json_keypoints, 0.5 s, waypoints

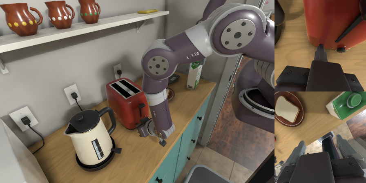R 380 -180 237, 0 0 -100, -42 -91 0, 94. L 464 270 35, 74 -17 -65, -21 -98 1, 0. Camera 130 616 588, 57 -60 -56, -76 -65 -7
{"right": {"points": [380.7, -179.3, 357.3, 404.5, -127.9, 237.1, 356.4, -231.3, 237.4]}, "left": {"points": [375.0, 289.6, 112.2, 462.2, 259.8, 34.7, 466.5, 279.4, 34.5]}}

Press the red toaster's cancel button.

{"right": {"points": [380.9, -179.3, 357.2, 404.6, -127.8, 237.1, 356.6, -231.2, 237.4]}, "left": {"points": [376.1, 289.8, 112.6, 462.6, 259.5, 34.5, 467.1, 279.5, 34.4]}}
